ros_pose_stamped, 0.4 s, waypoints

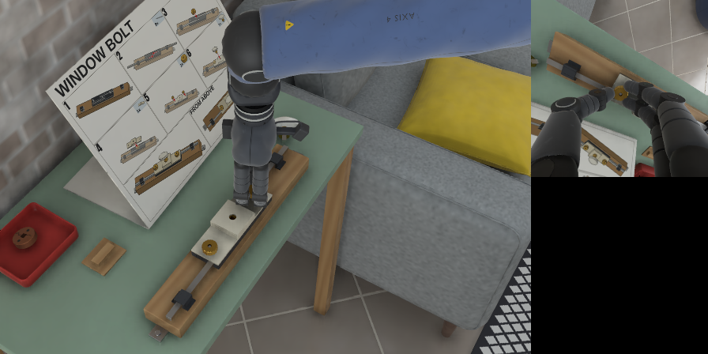R 627 -790 66, 1 0 -100, -9 100 0, 13, tips 0 -20 176, 15 16 177, -15 16 177. Base. Camera 466 -67 992, 12 -62 -77, -98 -19 0
pose: {position: {x: 0.6273, y: -0.7902, z: 0.0664}, orientation: {x: -0.045, y: 0.999, z: 0.002, w: 0.005}}
gripper: {position: 0.0132}
thumb: {thumb_x: 0.0000, thumb_y: -0.0195, thumb_z: 0.1758}
index: {index_x: 0.0152, index_y: 0.0164, index_z: 0.1770}
middle: {middle_x: -0.0152, middle_y: 0.0159, middle_z: 0.1773}
base: {forward: 0.0000, left: 0.0000, turn_left: 0.000}

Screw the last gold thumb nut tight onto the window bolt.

pose: {position: {x: 0.6254, y: -0.7890, z: 0.0663}, orientation: {x: 0.217, y: 0.976, z: 0.001, w: 0.001}}
gripper: {position: 0.0000}
thumb: {thumb_x: 0.0000, thumb_y: 0.0034, thumb_z: 0.1650}
index: {index_x: 0.0152, index_y: 0.0017, index_z: 0.1711}
middle: {middle_x: -0.0152, middle_y: -0.0004, middle_z: 0.1704}
